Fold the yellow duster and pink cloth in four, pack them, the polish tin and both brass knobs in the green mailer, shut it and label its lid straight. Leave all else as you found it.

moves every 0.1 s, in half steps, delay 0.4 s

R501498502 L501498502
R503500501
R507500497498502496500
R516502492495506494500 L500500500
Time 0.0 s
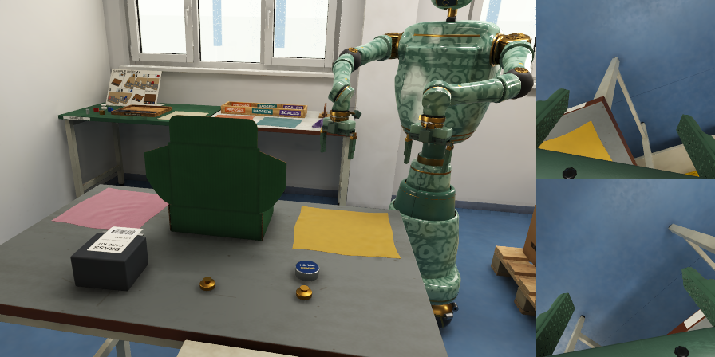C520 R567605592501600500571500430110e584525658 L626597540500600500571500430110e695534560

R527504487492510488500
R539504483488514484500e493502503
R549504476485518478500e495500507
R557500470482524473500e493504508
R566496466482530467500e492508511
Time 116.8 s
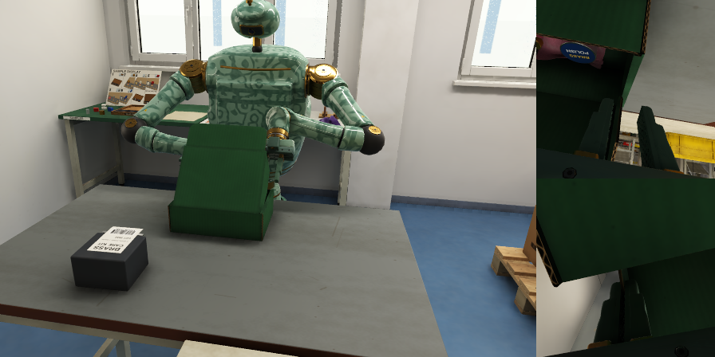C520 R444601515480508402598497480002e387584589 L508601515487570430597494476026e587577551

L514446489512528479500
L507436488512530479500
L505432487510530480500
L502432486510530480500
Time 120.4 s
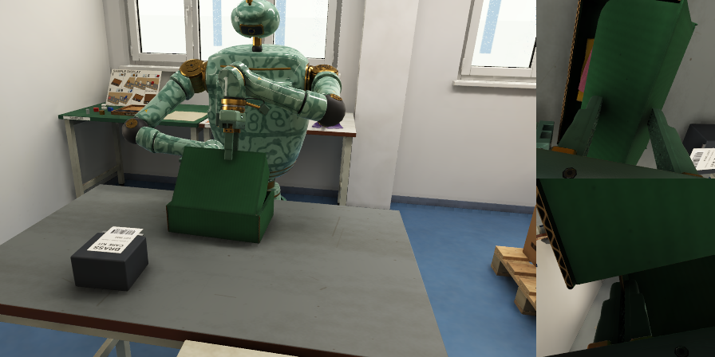C520 R444601515478507403598499478002e388585589 L477586510496597477483477404048e547555535

L502512499503500501496
L503510501502498499490
hold
L502512504504500500508
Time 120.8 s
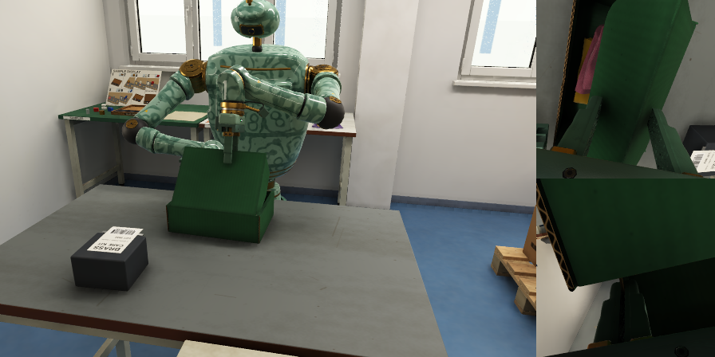C520 R444601515478507403598499478002e388585589 L477586510496597477483476404048e547556535

hold
hold
R500500500500500500500 L500500500500500500500
hold
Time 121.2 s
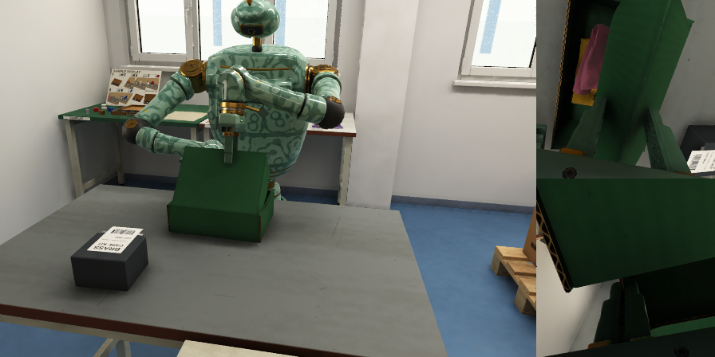C520 R444601515479507403598499479002e388585589 L478586509496597476483476404039e547556535

hold
hold
hold
L502498499500500500497
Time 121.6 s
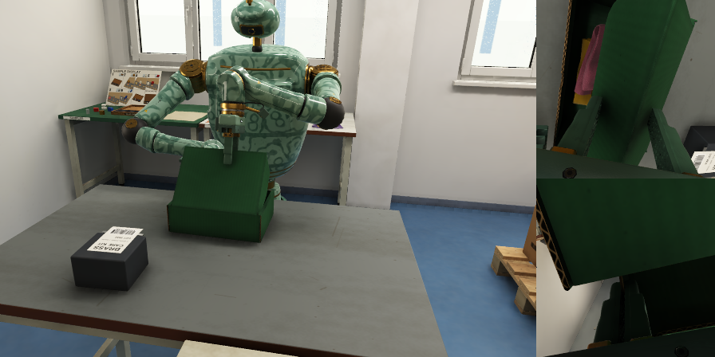C520 R444601515478507403598499478002e388585589 L477586509496597476482476405048e547555535

L503498501500500500496
L501498502
hold
hold
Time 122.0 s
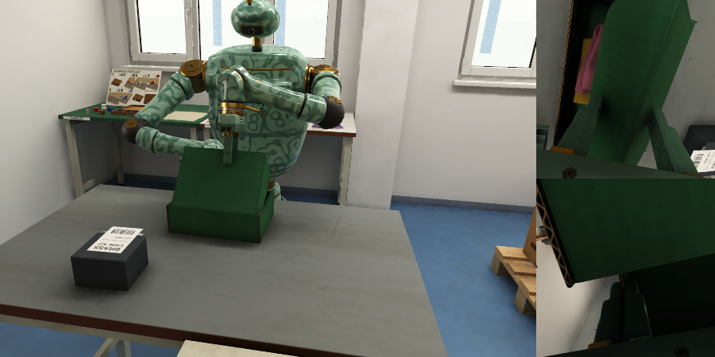C520 R444601515478508403598499478002e388585589 L477586509496597477482476404048e547555535

R501500502497500499524
hold
L500498500498498501503
R501498502500500500500 L500500500
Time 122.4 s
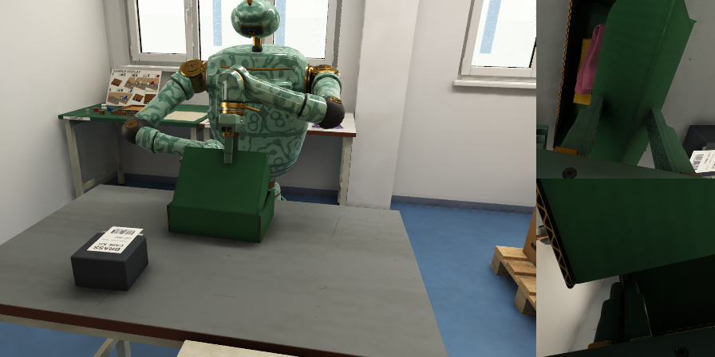C520 R444601515479507403598499478003e388585589 L478586509496597477482477404045e547555535

hold
R501498506 L500502500500500500497
R503498516
R508494534
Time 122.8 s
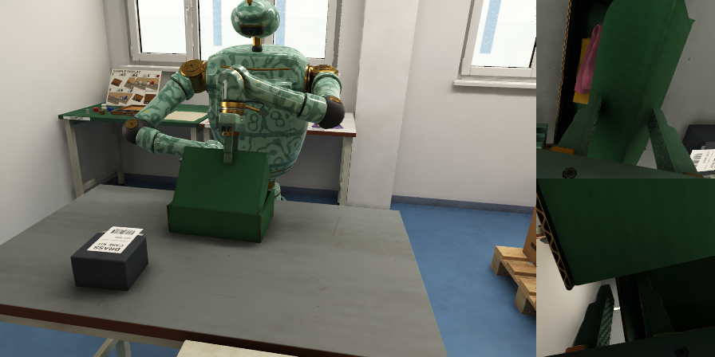C520 R445601515479506403598499478026e388585589 L478586509496597476483476405048e547555535

R512492552
R508492554e496516520
R500492547502500504500e492506515
R481494534504498509500 L501504502
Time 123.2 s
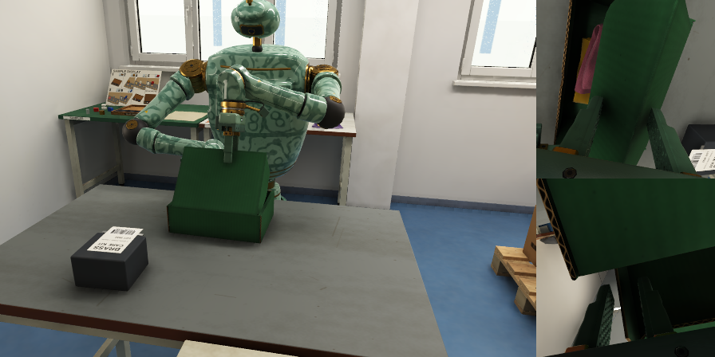C520 R446600521479507403598498479026e388586591 L478586509496597476483476405046e547555535

R457498521505494515507 L502506504498500501500
R447498510508492521500 L501516506490502503500
R453498503512490525509 L503528512479506503497
R463498498514490529500e458442505 L506538517473506504500
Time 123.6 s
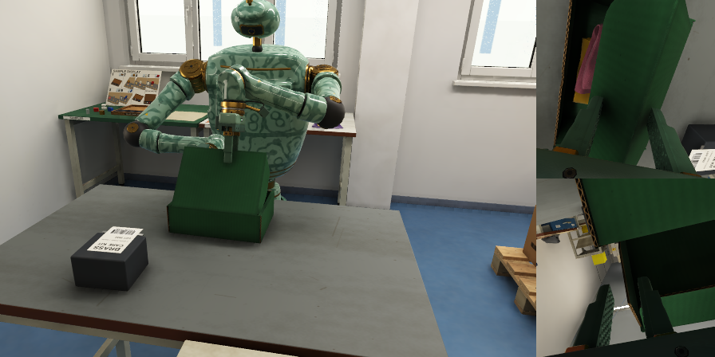C520 R445599529479508403598502479026e385588595 L478586509496597476483476405046e547555535

R475498494513488531500 L506544522470504506500
R480498492514488533500 L506546522470502508500
R480498492516488532500 L505546520470500508500e520560523
R480498492516488532500 L504542518476500505500e515554522
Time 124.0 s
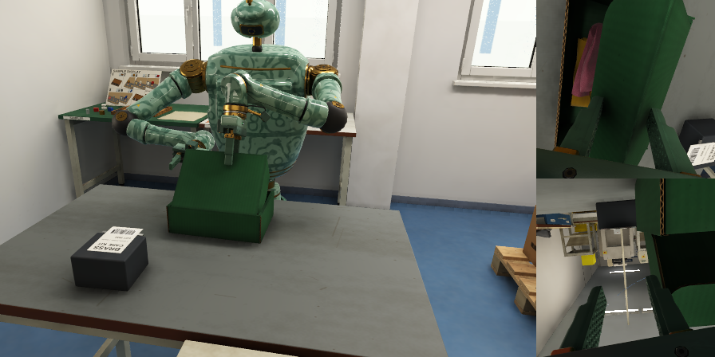C520 R435599530485512402597521487042e374576599 L478590512492593463481462409044e551561537

R483498493516488532500 L503536516482500504500
R481498494515488531500 L503528514
R480498492513488531500e486454503 L503520514502500499508
R480498492514488533500 L503514514512502497500
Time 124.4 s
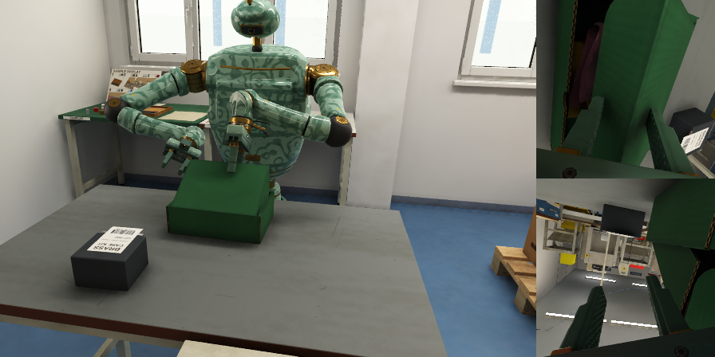C520 R431599529490520402589545500042e369566599 L479599516488582444483443420044e556573541

R480498492516488532500 L503508512520502495508
R479498494516488532500 L503504512524500495500
R479498494514488533500 L503504514524500495509
R481496494514488533500 L503510516522500496500
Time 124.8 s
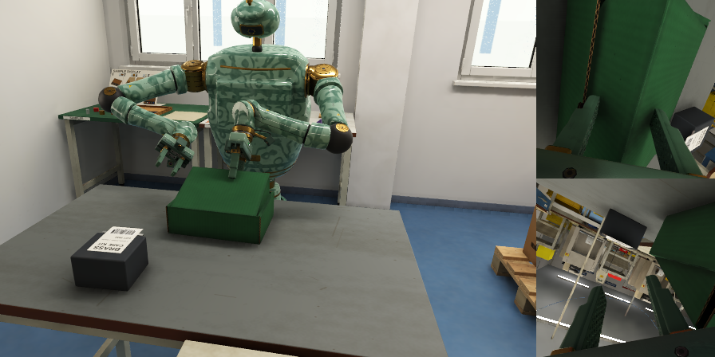C520 R427598527493528404575565514042e366557600 L480604518487582444482442420053e556576542

R481498494516488532500e496464500 L503516516518500496509
R479498494515488531500e497460499 L503528516514500497500
R479496494513488531500e496466502 L503536516512500497500
R479496494514488533500e495472504 L503536512
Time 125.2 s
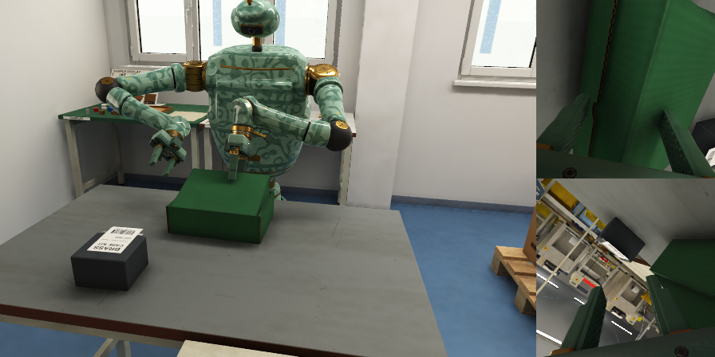C520 R422598525494538408552580530042e364550601 L480606522491591460480459411079e555574541

R478496495516488532500e497484508 L502536508
R479496494515490531500e496488506 L502524504
R481498494512490530500 L502508504
R486498494510490524500 L502484499503500501500
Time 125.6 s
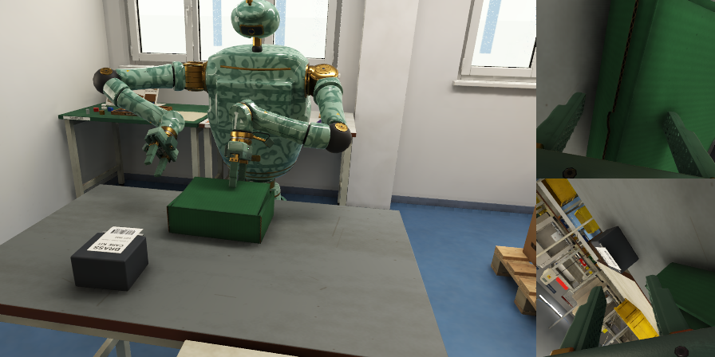C520 R418598524492545411532586541042e363543602 L481612524492594466480465409080e555577542

R492498497507494514500 L505464496503500501480
R497500486503498507500 L518454482506500499500
R503506465 L535456463512500497468
R510514437 L553466443518500496500e531472491
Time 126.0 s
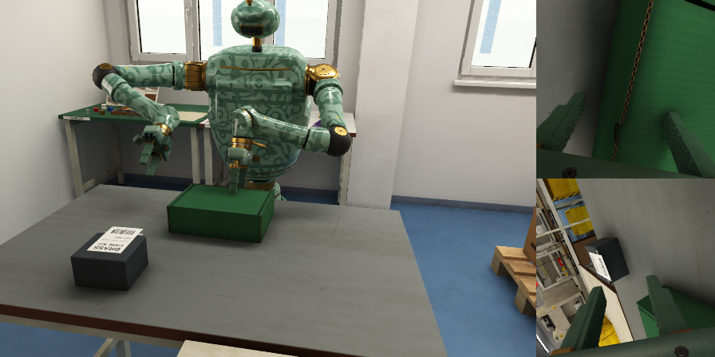C520 R414598523489552415510585551042e362540603 L481614524492594466480466408079e556578543

R514518413 L564474431522500494479e536478496
R514520400 L571478426522500496500
R514520396e553504430 L572478423522500496500
R513522394e558506432 L569480427522498494500
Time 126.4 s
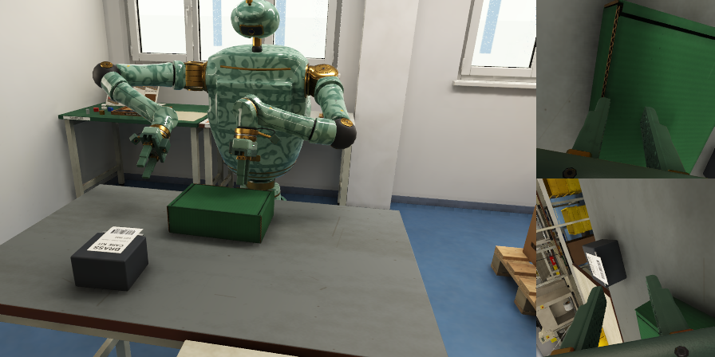C520 R414599515488553416507585552042e366539597 L488605517494596474479474406032e560571540

R513520394e563512434 L563480434520498495500
R514520396e564516440 L549484450513500496500
R514520400e569520444 L530490470508500498500
R513514416e561518457 L514494487504500498500
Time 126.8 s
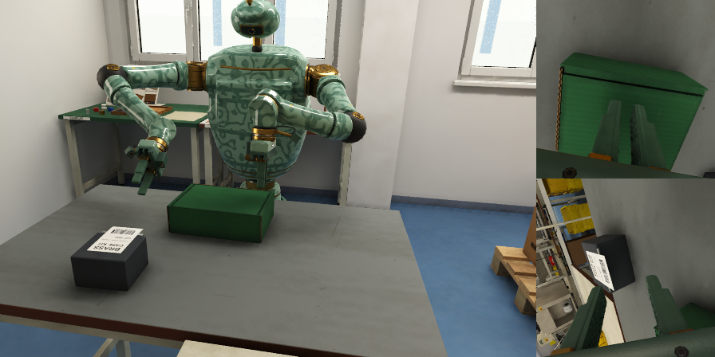C520 R417604492488553416506585553042e377540581 L503601501498600492479492403012e565565539

R510508442e548514470
R505504469e527510482
Re510504493
hold
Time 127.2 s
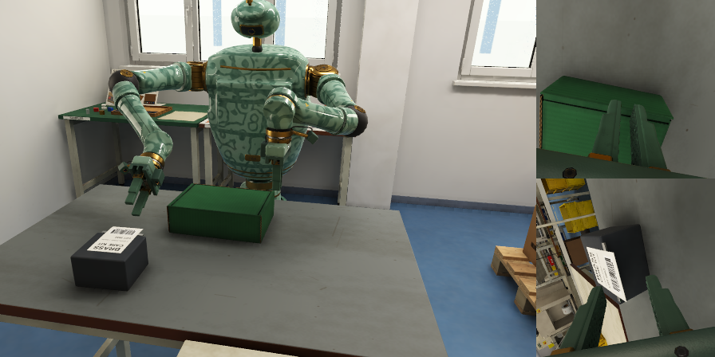C520 R420609471488553416507585553042e391544570 L510598493499600500478500402012e565561538

hold
R498500501
R499502494
R499504485
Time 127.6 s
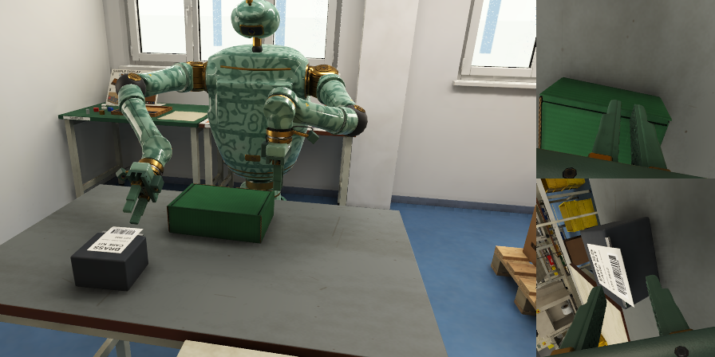C520 R420609467488553416507585553042e394545567 L510598493500600500478500402012e565561537

R498510472
R498512463
R497506466
R499500474
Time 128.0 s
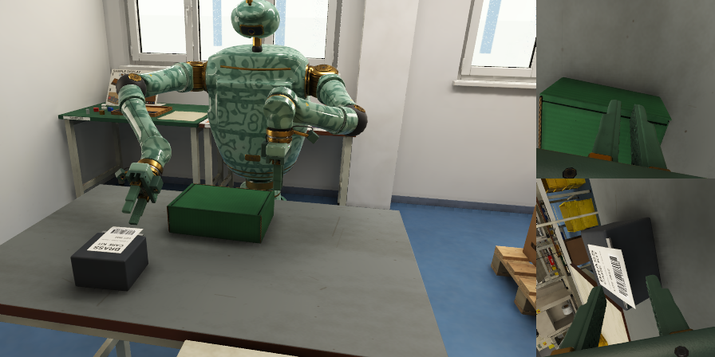C520 R420610465488553416507585553042e395546567 L510598493500600500478500402012e565561537

R499492485
R501488493
R498490496
hold
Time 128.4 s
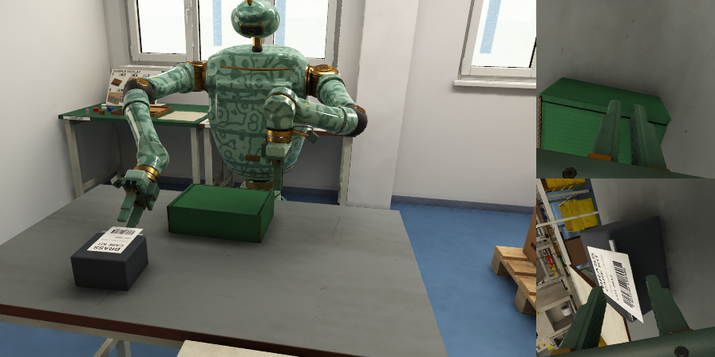C520 R419612457488553416507585553042e402548564 L510598493500600500478500402012e565561537

hold
R501498502500500500460
R501498502500500500460
R499498503498500501473
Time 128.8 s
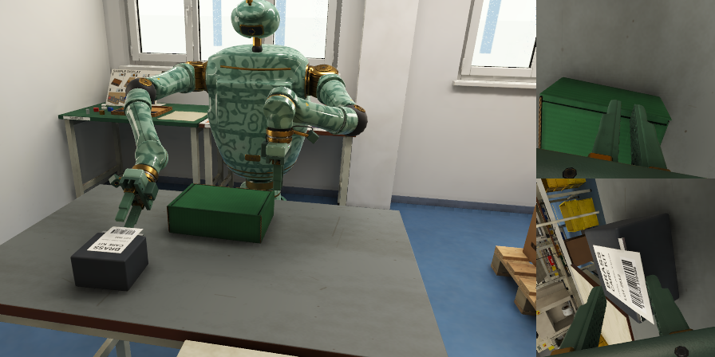C520 R419611457488553416507585553042e403548563 L510598493500600500478500402012e565561537

hold
R499498503500500500500
hold
hold
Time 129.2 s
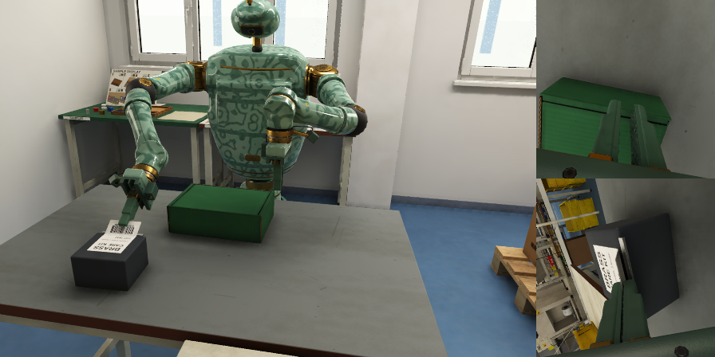C520 R419610457488553416507585552000e403548563 L510598493500600500478500402012e565561537

hold
R501490502
R501476502
R499454503
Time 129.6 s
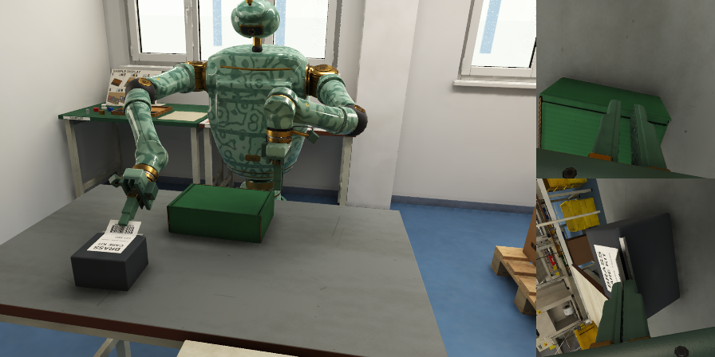C520 R419610457488553416507585552000e403548563 L510598493500600500478500402012e565561537

R501438502
R503430501
R504430505
R518440518
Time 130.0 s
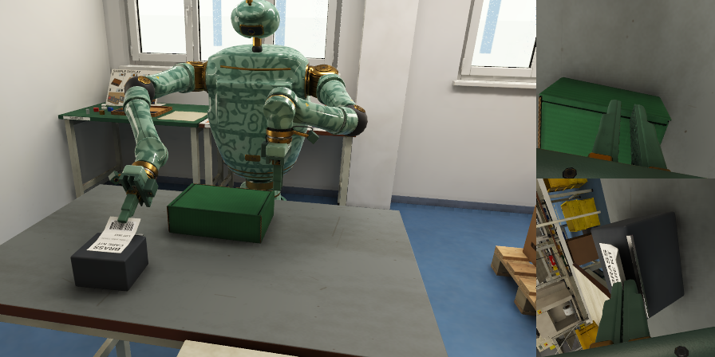C520 R419605457488553416507585552000e401544564 L510598493500600500478500402012e565561537

R532456533500502500500
R552476552
R569490569500502500500
R577500576500504500500
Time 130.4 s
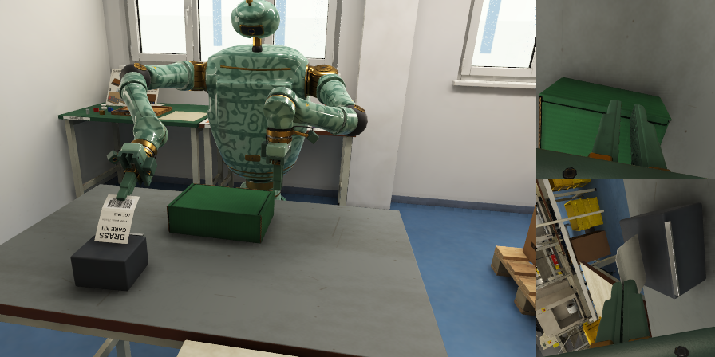C520 R421591458488553416507585552000e398535565 L510598493500600500478500402012e565561537

R578500578500504500500
R580502579500504500500
R580502579
R580502579500504500500e534496483
